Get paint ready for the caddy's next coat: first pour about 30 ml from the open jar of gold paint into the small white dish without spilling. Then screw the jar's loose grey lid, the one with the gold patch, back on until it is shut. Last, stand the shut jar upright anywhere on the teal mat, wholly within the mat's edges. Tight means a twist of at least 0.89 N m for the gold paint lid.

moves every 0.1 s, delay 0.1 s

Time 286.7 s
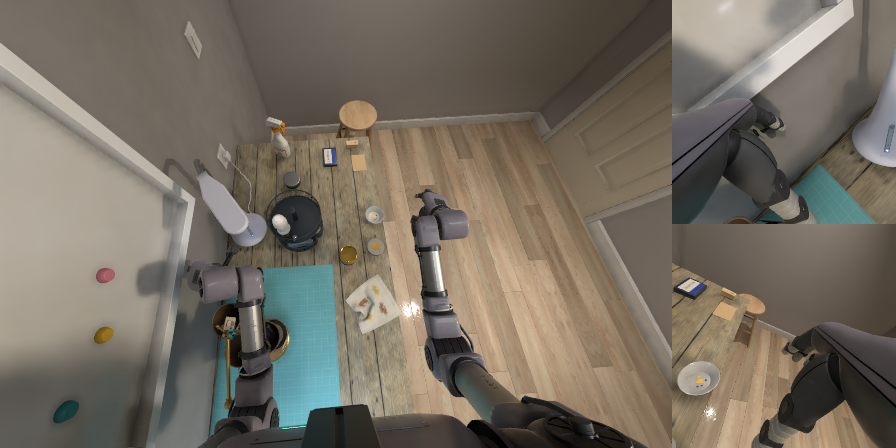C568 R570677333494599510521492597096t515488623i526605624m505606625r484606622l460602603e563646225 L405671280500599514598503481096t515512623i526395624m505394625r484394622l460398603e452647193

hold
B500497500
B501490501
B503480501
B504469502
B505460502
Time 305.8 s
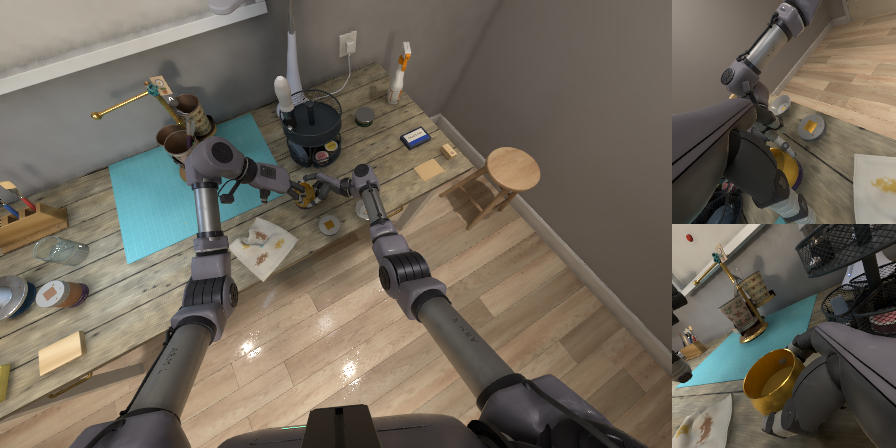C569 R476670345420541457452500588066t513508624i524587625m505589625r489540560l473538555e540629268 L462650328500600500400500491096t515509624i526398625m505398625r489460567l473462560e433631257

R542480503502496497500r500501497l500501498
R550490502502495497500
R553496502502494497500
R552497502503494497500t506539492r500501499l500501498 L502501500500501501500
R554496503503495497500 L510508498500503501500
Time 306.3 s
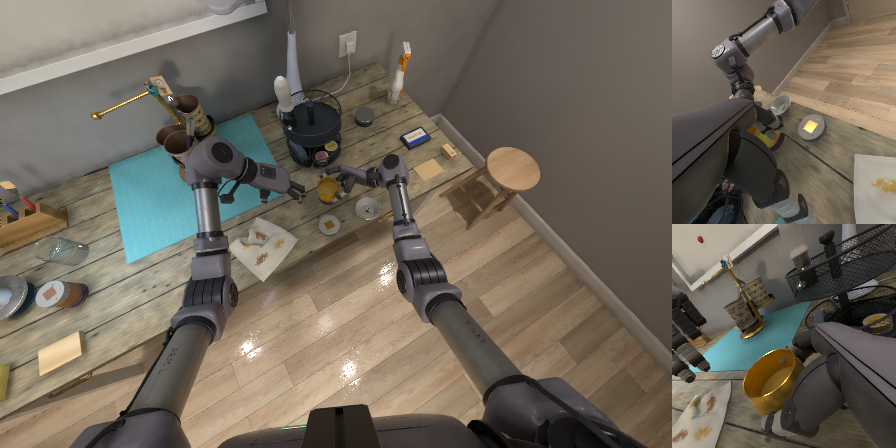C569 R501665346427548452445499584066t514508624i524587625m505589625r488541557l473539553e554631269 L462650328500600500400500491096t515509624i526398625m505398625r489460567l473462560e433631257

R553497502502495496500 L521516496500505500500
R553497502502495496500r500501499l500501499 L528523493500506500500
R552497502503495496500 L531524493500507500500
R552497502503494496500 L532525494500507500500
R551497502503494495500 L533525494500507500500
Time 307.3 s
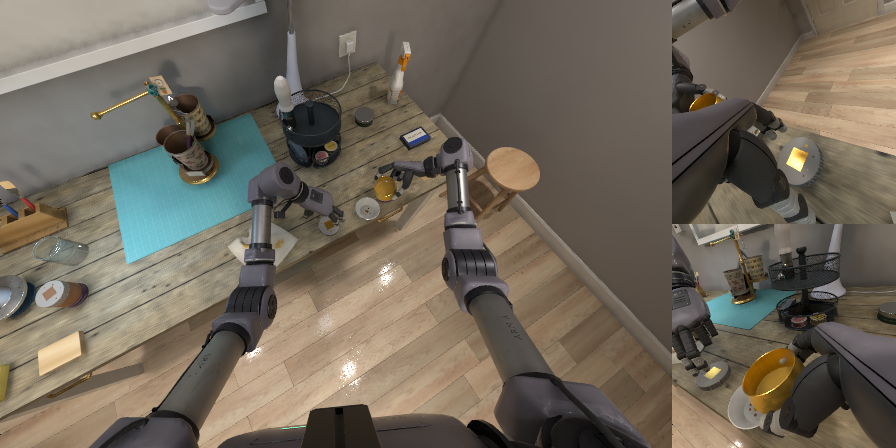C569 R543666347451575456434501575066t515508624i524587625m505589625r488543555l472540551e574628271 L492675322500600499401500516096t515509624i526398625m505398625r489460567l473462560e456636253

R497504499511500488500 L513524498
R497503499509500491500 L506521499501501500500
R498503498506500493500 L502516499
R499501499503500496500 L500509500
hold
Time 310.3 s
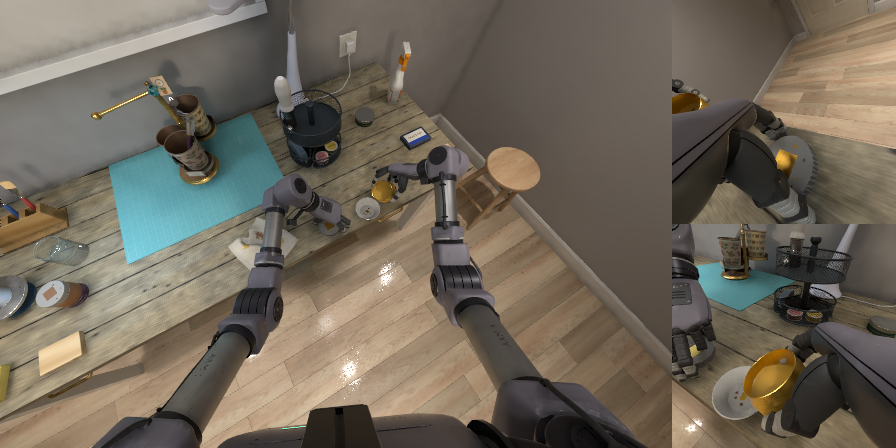C569 R543668346463587467434500575066t513508624i524587625m505589625r488543555l472540551e571633265 L496685321500600500402500518096t515509624i526398625m505398625r489460567l473462560e458636252

R498499499505501494500 Lt500497500i500504500m500502500
R496499498510501488500 Lt500493500i499507500m500506500
R494499497513501485500 Lt500491500i499509500m500509500
R494498498513501485500 Lt500490500i499510500m500511500
R495498498512501486500 Lt500490500i499505500m500511500
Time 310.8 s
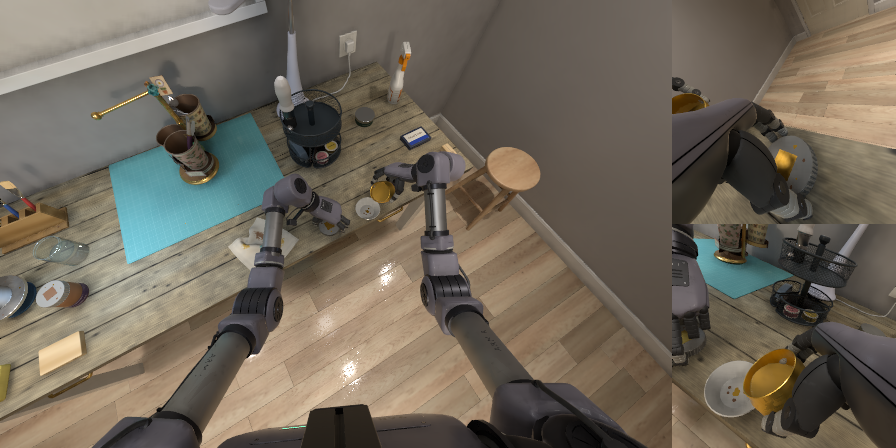C569 R542668346480597483436500576066t513508624i524587625m505589625r488543555l472540551e563639259 L496685321500600500402500518077t515499624i525408625m505407625r489460567l473462560e458636252

R496498498510501488500 Lt500494500i499505500m500505500
R498499498506500493500 Lt500498500i500501500m500501500
Lt500485500i499507500m500507499r500500498l500500499
Lt501471497i499513500m500514498r500500497l500500497
Lt502462494i499518499m500519497
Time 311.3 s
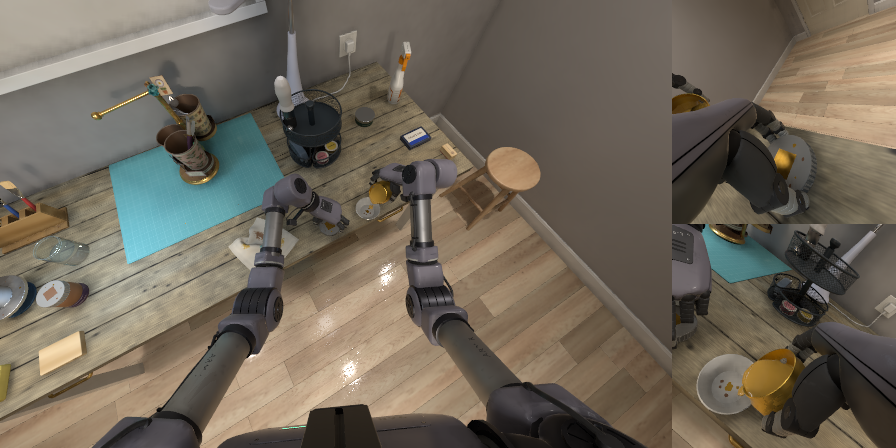C569 R541668346491599493436500577066t513508624i524587625m505589625r488543555l472540551e557641255 L496685321500600500402500518067t515494624i524412625m505410625r489460565l473462559e458636252

Lt502466495i499517499m500518497r500500497
Lt502469495r500500497l500500498
Lt503473496i499515499m500515498l500500498
Lt502476498i499512500m500514499r500500497l500500498
Lt502480499i499511500m500512499l500500498
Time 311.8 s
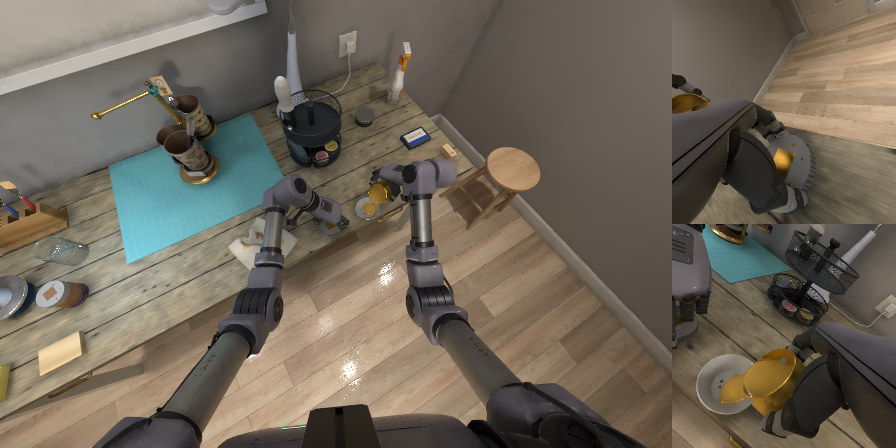C569 R541668346491599493436500577066t513508624i524587625m505589625r488543555l472540551e557641255 L496685321500600500402500518066t515493624i524413625m505410625r489460561l473462555e458636252

Lt502484499i499509500m500510499r500499497l500499498
Lt502486499i499507500m500508499r500499497l500499498
Lt502484499m500510499l500499498
Lt501482499i499509500r500499498l500499498
Lt501481499m500511499
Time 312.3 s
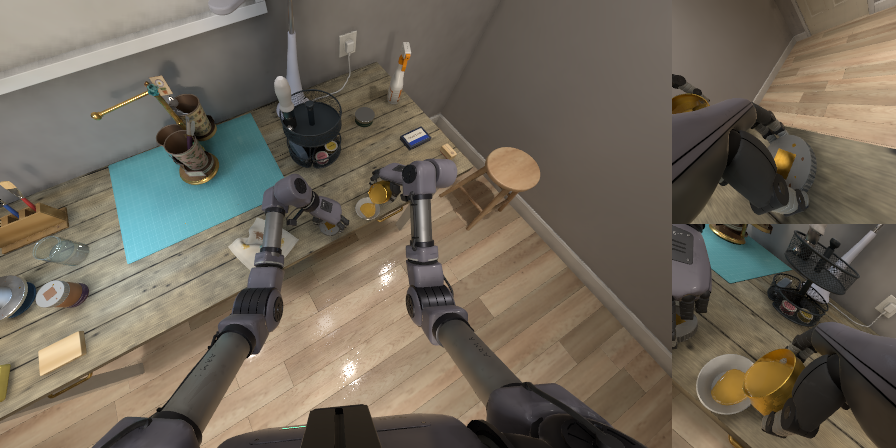C569 R541668346491599493436500577066t513508624i524587625m505589625r488543555l472540551e557641255 L496685321500600500402500518067t516494624i524413625m505411625r488459557l472461552e458636252

Lr500498499l500499499
hold
hold
R498499499503500496500
R497498498506500493500
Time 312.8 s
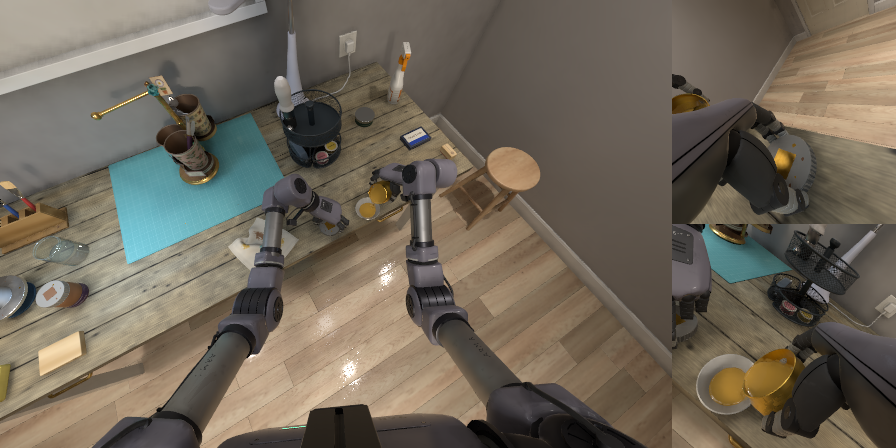C569 R541668346493600494436500577066t513508624i524587625m505589625r488543555l472540551e556641255 L496685321500600500402500518067t516494624i524413625m505411625r488457556l472460551e458636252

R497498498504500494500 L499500500
hold
hold
hold
R500500500
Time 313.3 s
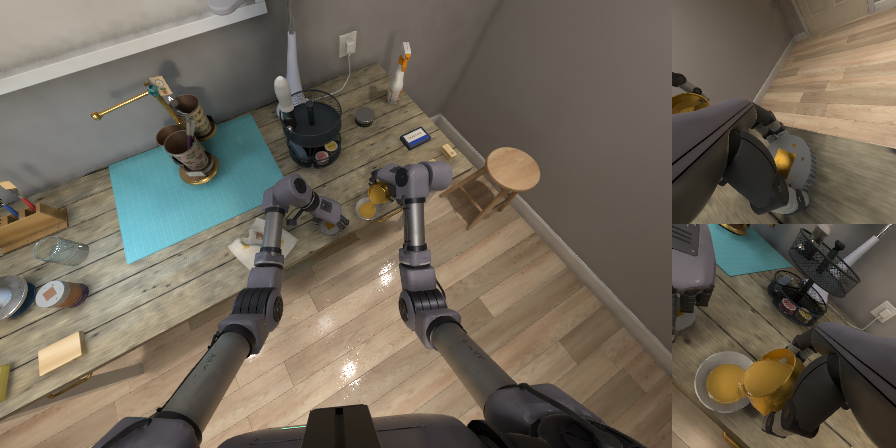C569 R541667345498600498436501577066t513508624i524587625m505589625r488543555l472540551e553642253 L496685321500600500402500518067t516494624i524413625m505411625r488457556l472460551e458636252

hold
hold
hold
hold
hold
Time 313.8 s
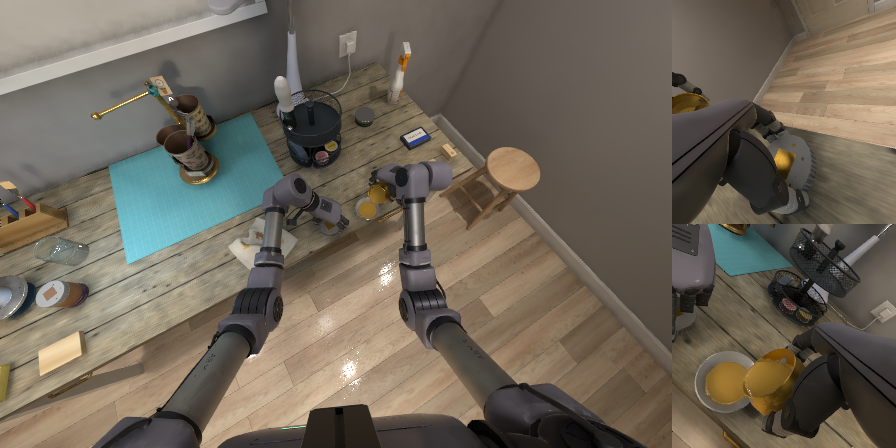C569 R541667345498600498436501577066t513508624i524587625m505589625r488543555l472540551e553642253 L496685321500600500402500518067t516494624i524413625m505411625r488457556l472460551e458636252

hold
hold
hold
hold
hold
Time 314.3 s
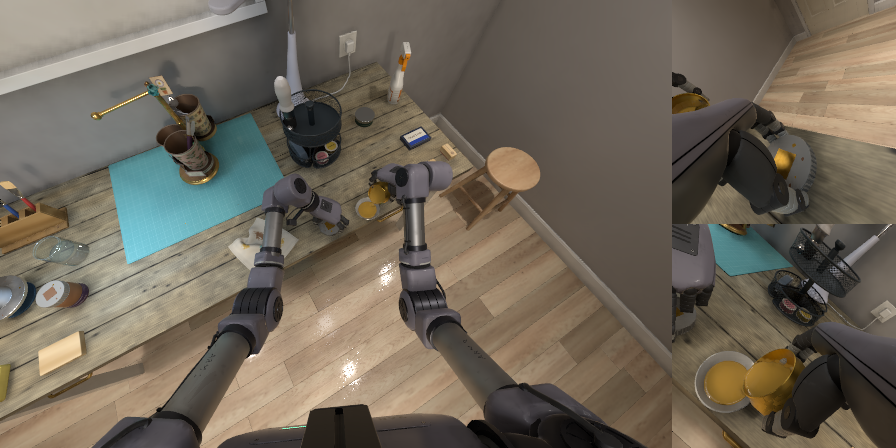C569 R541667345498600498436501577066t513508624i524587625m505589625r488543555l472540551e553642253 L496685321500600500402500518067t516494624i524413625m505411625r488457556l472460551e458636252

hold
R500500500500500501500 L500498500
R502501502496500506500 L499488498500498500500
R504501503491501512500 L498478496500495500500t500482499
R506500505488501515500 L495478492500490500500
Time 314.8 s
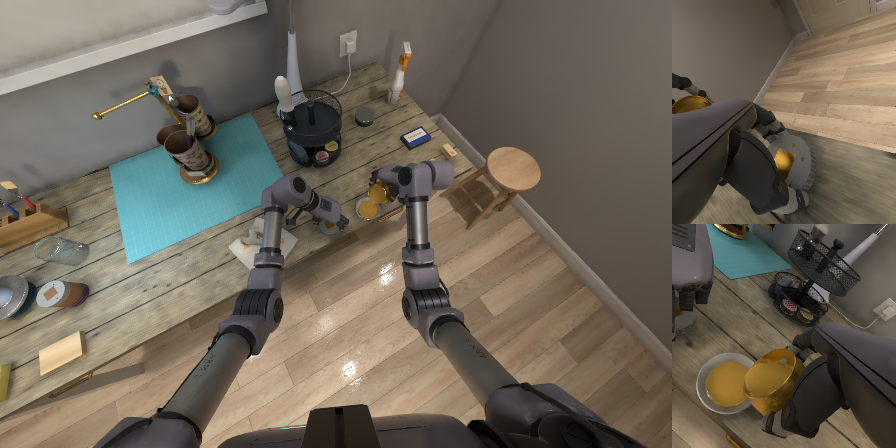C569 R541668346490599491436500577066t513508624i524587625m505589625r488543555l472540551e558641255 L495680320500600500401499515067t515494624i524413625m505411625r488457556l472460551e458638250

R505501505487500515500 L491482488500485500500
R504501504487500515500 L488486483499482500500
R504500503488500515500 L487486483499480500500
R505498503488500515500 L487486484500480500500
R504497503488500515500 L487486484500480500500
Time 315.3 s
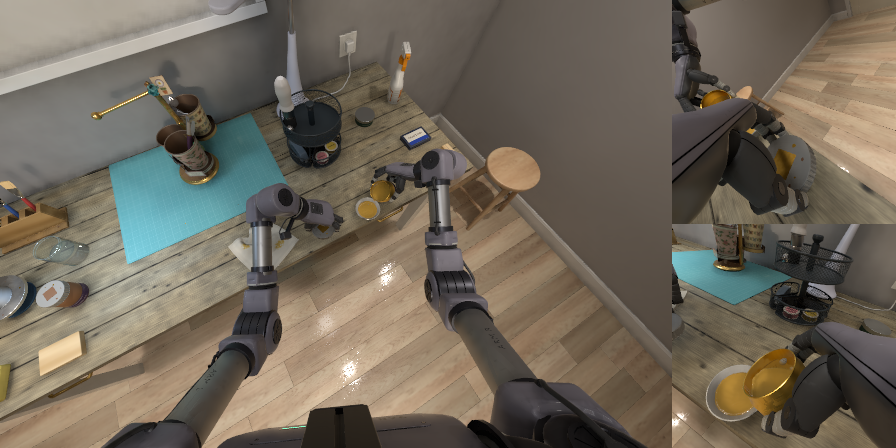C569 R542668347464588469436501577066t513508624i524587625m505589625r488543555l472540551e570634264 L490671312500600500402500482067t515494624i524413625m505411625r488457556l472460551e456645237

R503495503487500515500 L488486484499481500500
R503495503487500515500 L488486484499480500500
R501494503488501514500 L488486485500481500500
R496495500489501514500 L489487485500482500500
R479497496490501512500 L492492490500489500500
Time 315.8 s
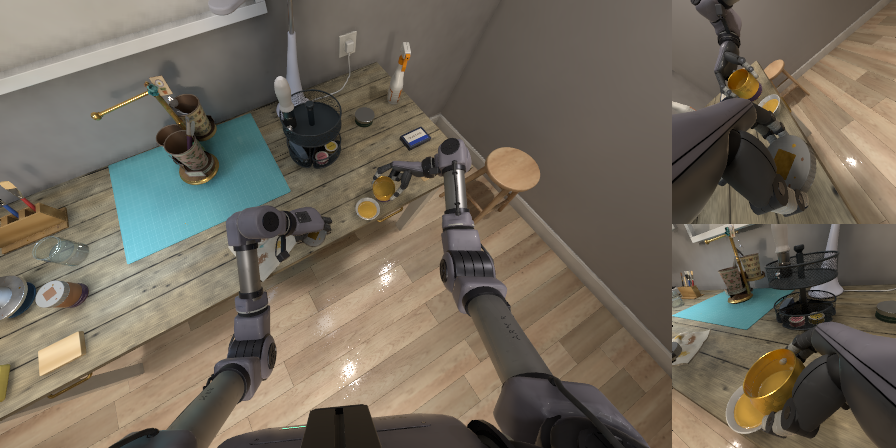C569 R542664347443566451436501577066t513508624i524587625m505589625r488543555l472540551e575625273 L483664304500600500414500449067t515494624i524413625m505411625r488457556l472460551e453650224

R462500494492501510500
R450501492494501507500
R446502490496502504500 L500500501499500500500
R446503489497502503500
R447503489498502503500
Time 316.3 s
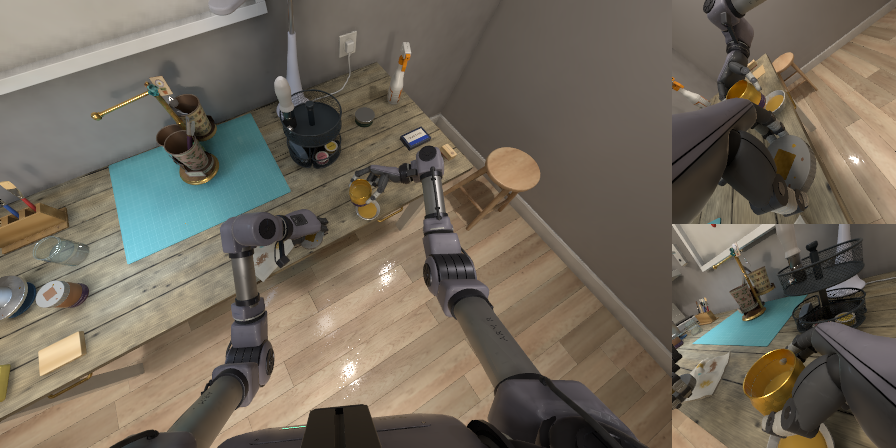C569 R517665342434553447438502578066t513508624i524587625m505589625r488543555l472540551e563631269 L483663303500600499416499446067t515494624i524413625m505411625r488457556l472460551e453650223

R446502490498502504500
R447503490498502504500
R447503490497501503500
R449504491497501503500 Lt502481499
R455508492498501503500
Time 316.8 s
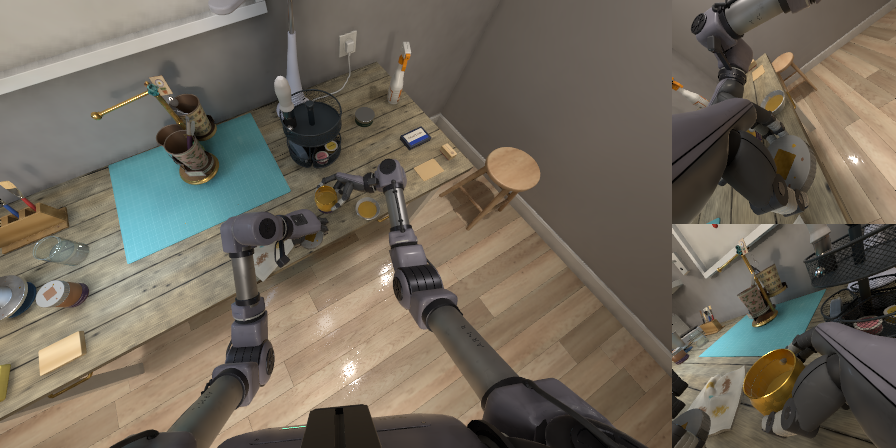C569 R488666337430546446440502580066t513508624i524587625m505589625r488543555l472540551e545633264 L483663303500600499416499446067t515494624i524413625m505411625r488457556l472460551e453650223

R464513493499502502500 L499499502501499500500
R480519496 L496498513500493500500
R491523498 L493497527500487500500
R498520501500500500500 L492498542500486500500
R500515501 L494500550501489500500
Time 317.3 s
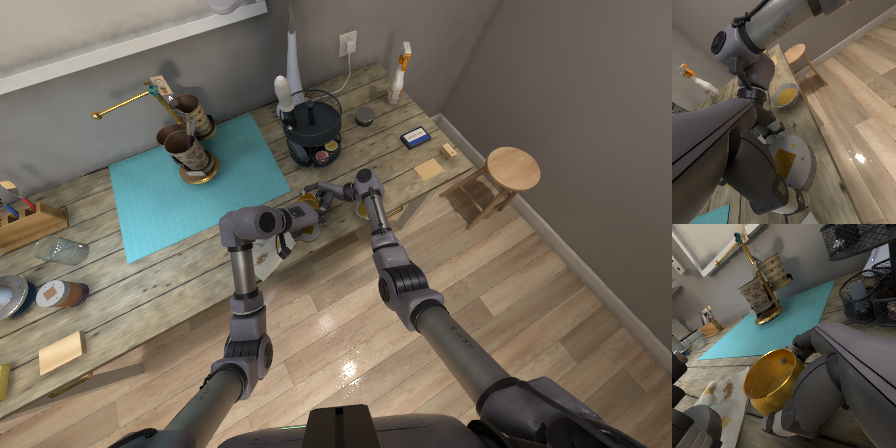C569 R478676334428544446441502581066t513508624i524587625m505589625r488543555l472540551e540631265 L480662313500600499424499435067t515494624i524413625m505411625r488457556l472460551e451648230

R501508501 L495502547501491500500
L496502540501493500500
L497502530500494500500
L498501522500496500500
L499501512501498500500
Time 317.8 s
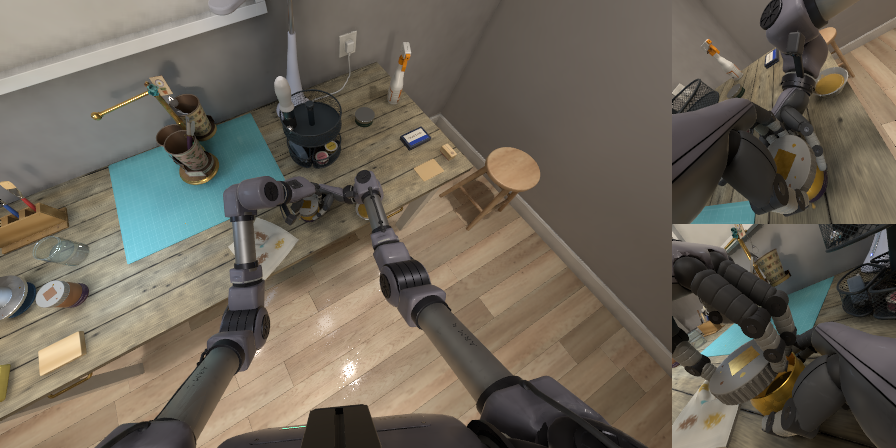C569 R478678335428544446441502581066t513508624i524587625m505589625r488543555l472540551e540630266 L478663332500600499433499426067t515494624i524413625m505411625r488457556l472460551e450642243

hold
hold
R500500500
hold
hold
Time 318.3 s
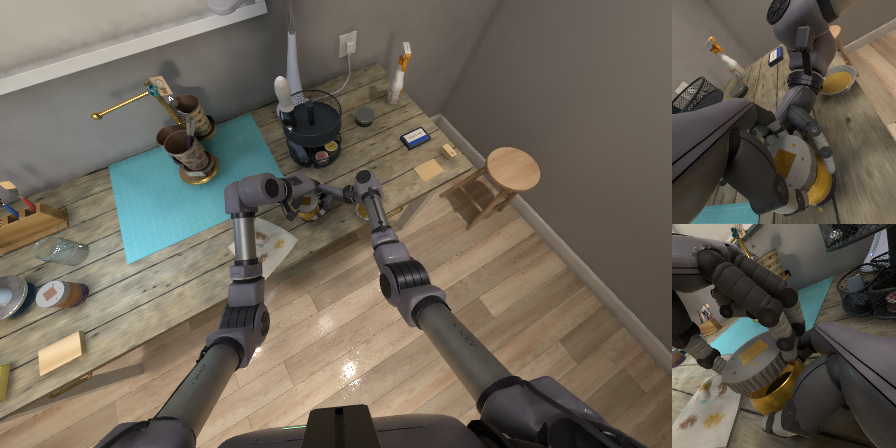C569 R478678335428544446441502581066t513508624i524587625m505589625r488543555l472540551e540630266 L478663334500600500433500426067t515494624i524413625m505411625r488457556l472460551e450642244

hold
hold
L500498500
L500491500
R501499501500501500500 L500483500
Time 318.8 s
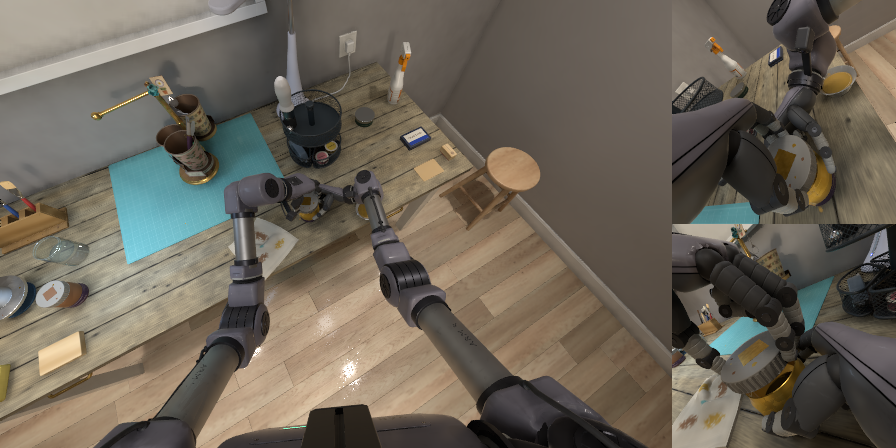C569 R478678335428544446441502581066t513508624i524587625m505589625r488543555l472540551e540630266 L478662333500600500433500426067t515494624i524413625m505411625r488457556l472460551e450642244

R508492506500503499500 L500478501
R518485513500506499500 L500477500
R530486521500510499500t506541491 L500479501
R539492525500512500500 L501485501
R544497528500514500500 L501492500
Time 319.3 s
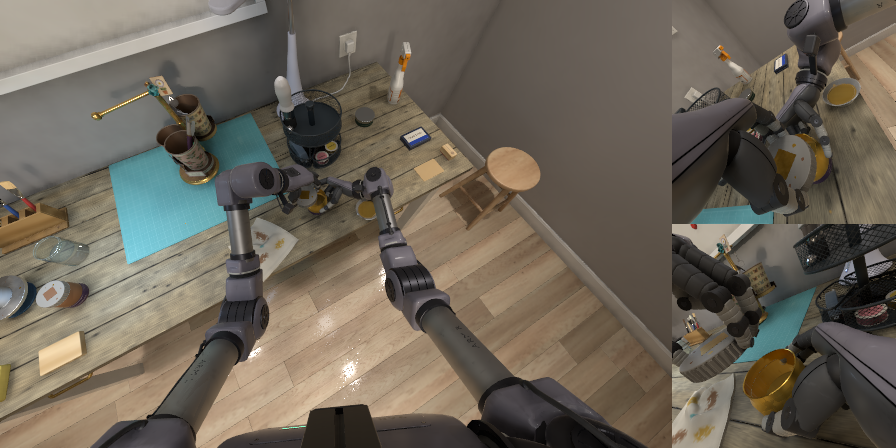C569 R489673343422545456452503588066t514508624i524587625m505589625r488543555l472540551e546634264 L478652334500600500433500426067t515494624i524413625m505411625r488457556l472460551e450640248

R547498530500515500500
R546499529500516500500
R544499528500515500500
R539500525500514500500
R535501523500512500500
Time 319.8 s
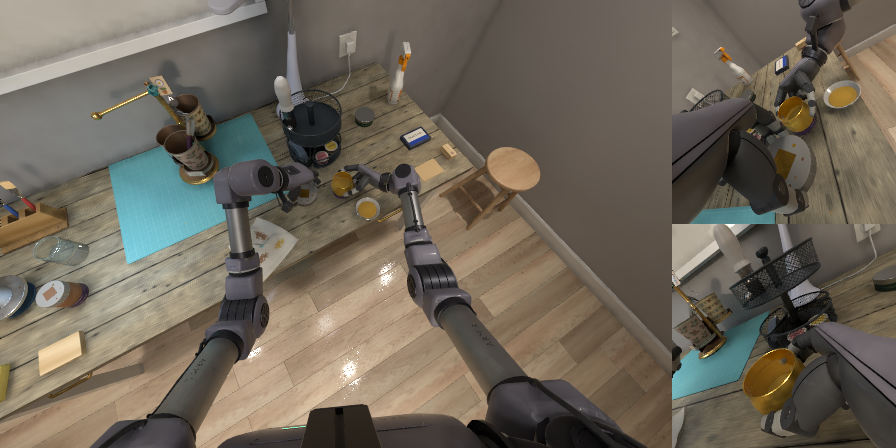C569 R512673358414545478477503597066t514508624i524587625m505589625r488543555l472540551e559634266 L478651334500600500433500426067t515494624i524413625m505411625r488457556l472460551e450639248

R527506518500510500500
R520510512500507500500
R513513507500505500500
R507511504
R503507502500502500500
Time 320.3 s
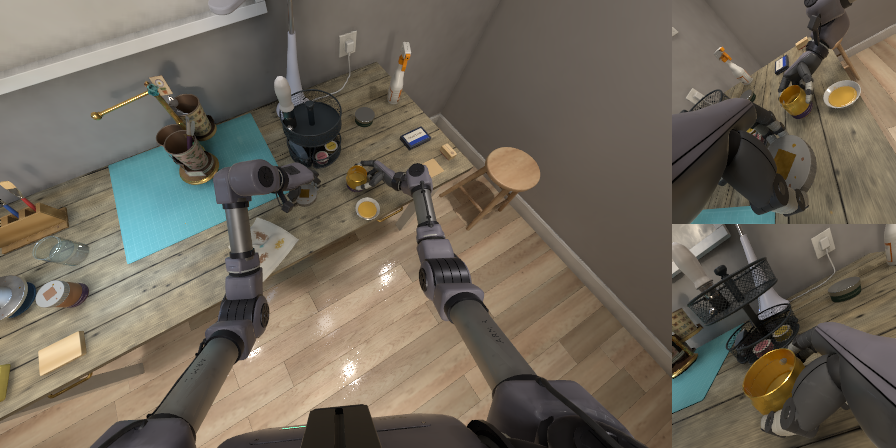C569 R522677365411545488488503599066t514508624i524587625m505589625r488543555l472540551e564631269 L478651333500600500433500426067t515494624i524413625m505411625r488457556l472460551e450639248

hold
hold
Rt503541491
hold
hold
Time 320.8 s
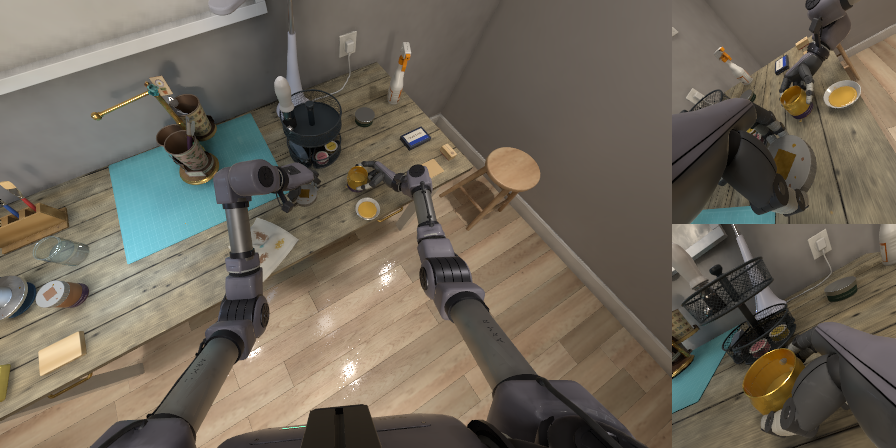C569 R522678365411545489489503599066t513508624i524587625m505589625r488543555l472540551e564631269 L478651334500600500433500426067t515494624i524413625m505411625r488457556l472460551e450639248

hold
hold
hold
hold
hold
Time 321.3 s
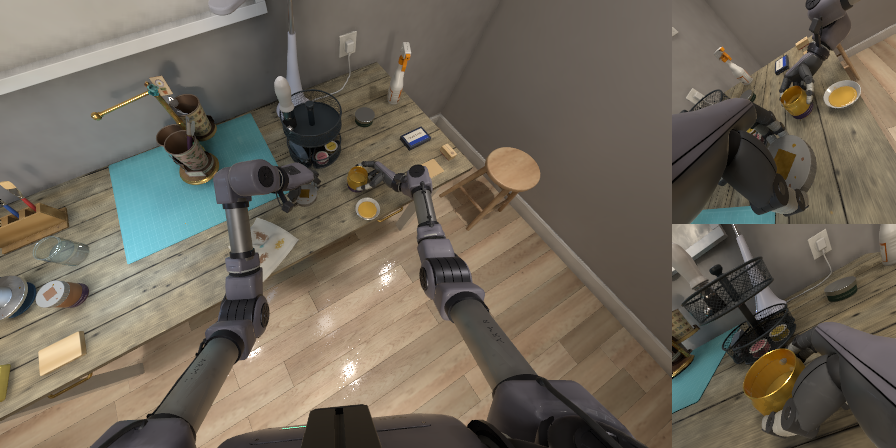C569 R522678365411545489489503599066t513508624i524587625m505589625r488543555l472540551e564631269 L478651334500600500433500426067t515494624i524413625m505411625r488457556l472460551e450640248

R500500500
hold
hold
hold
hold
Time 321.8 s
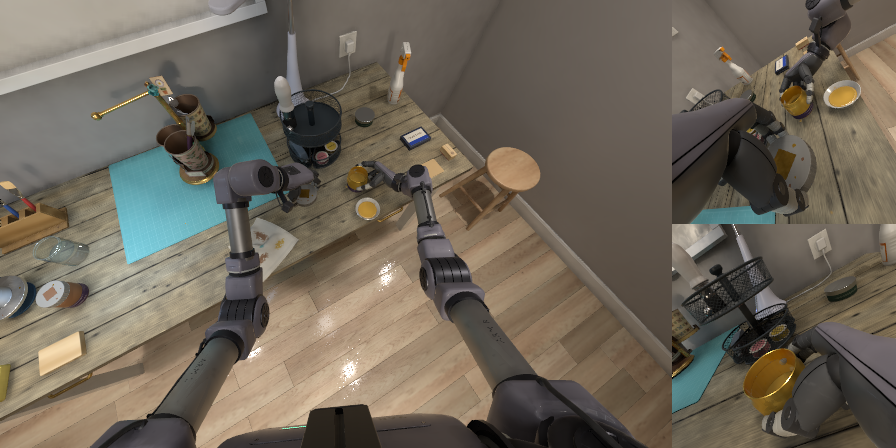C569 R522678365411545489489503599066t513508624i524587625m505589625r488543555l472540551e564631269 L478651334500600500433500426067t515494624i524413625m505411625r488457556l472460551e450640248

R500500500500500500500t503524498i499487500m500487499
Rt500502500i500499500m500499500
Rt500499500i500501500m500501500
hold
Rt500501500i500501500m500501500
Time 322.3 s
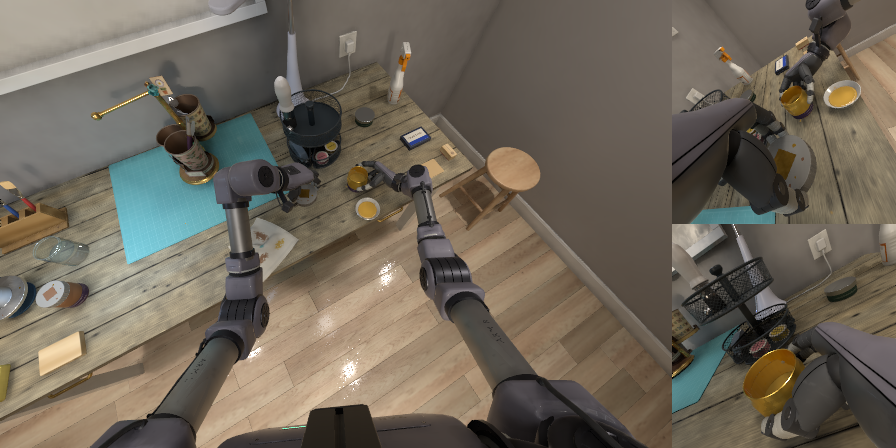C569 R522678365411545489489503599070t512505624i524589625m505591625r488543555l472540551e564631269 L478651334500600500433500426067t515494624i524413625m505411625r488457556l472460551e450640248

Rt501500500
Rt500497500i500504500m500504500
Rt501491500i501508500m500508500r500498505l500498504 Lt500481499i500508500
Rt502489500i501510500m500510500r500499505l500499504
Rt502490500i501510500m500511500r500499505l500499504
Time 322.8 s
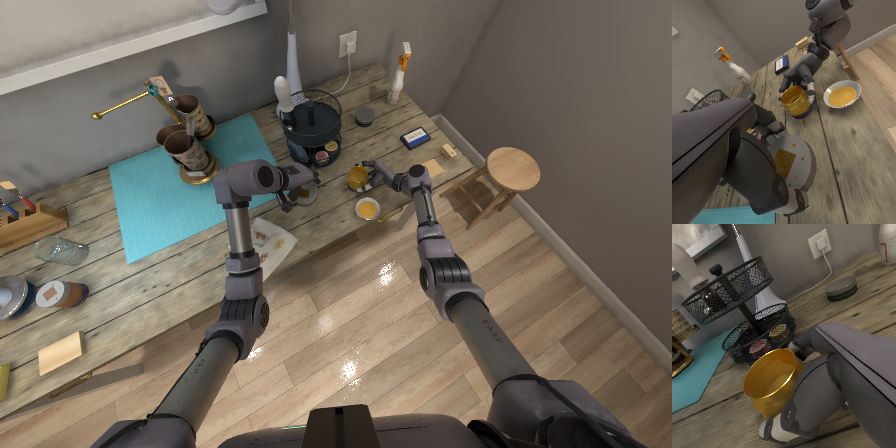C569 R522678365411545489489503599086t513497624i525597625m505598625r488541559l473539554e564631269 L478651334500600500433500426067t515494624i524413625m505411625r488457556l472460551e450639248

Rt501492499m500508500r500499506l500499505
Rt501494499i500505499
Rr500499504
Rl500500502
R501497500501498499500r500500501
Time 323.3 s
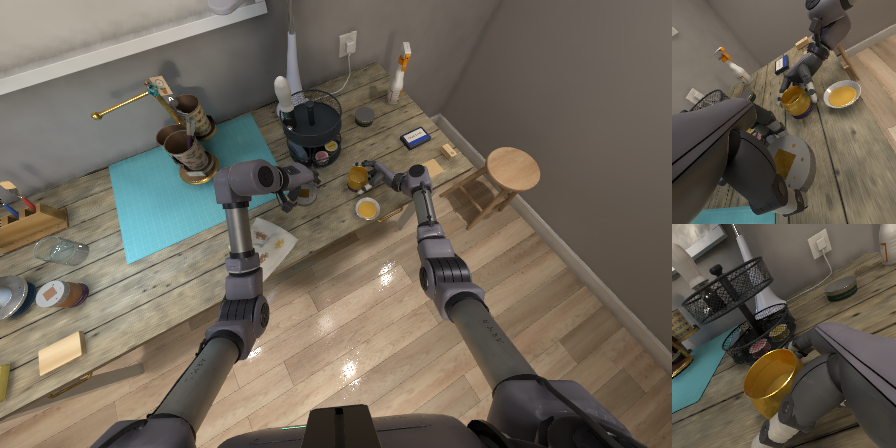C569 R522678365411545489489503599096t515488623i526605624m505606625r489540565l473538559e564631269 L478651334500600500433500426067t514494624i524413625m505411625r488457556l472460551e450640248

R503490501502495497500
R506480502504492494500 L500500500
R508472503505489492500
R509469503506488491500
R509468502506487490500 Lt502481499i500509500
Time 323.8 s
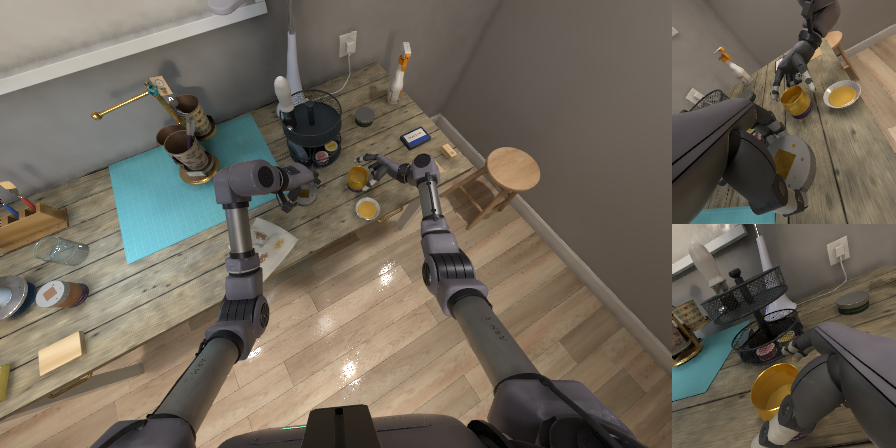C569 R525668366419555480475498597096t515488623i526606624m505606625r489540566l473538560e566628272 L478651333500600500433500426067t514494624i524413625m505411625r488457556l472460551e450640248

R508474497506486490500
R505484489507485490500
R503494482507486491500
R501499478506486490500
R500501477506486490500
